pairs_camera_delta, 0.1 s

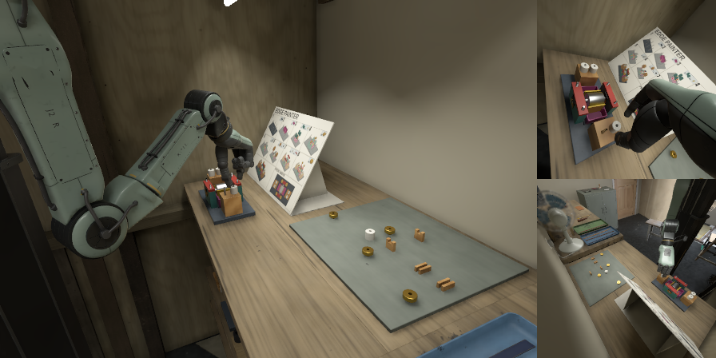R -100 -4 905, 5 92 38, 45 -37 82, 22, tips 19 28 148, 20 85 150, 8 52 86, -13 49 78. Base. Camera 1277, -7 -93 -37

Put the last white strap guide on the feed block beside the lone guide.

position x=+31 y=-5 z=-19 rotation rx=+0.1 ry=+0.9 rz=+0.4 grip=-1 thumb thumb_x=+0 thumb_y=-1 thumb_z=+1 index index_x=+0 index_y=+0 index_z=+0 middle middle_x=-1 middle_y=+0 middle_z=+3 ring ring_x=+0 ring_y=+0 ring_z=+0 | base forward=+0 left=+0 turn_left=+0.0
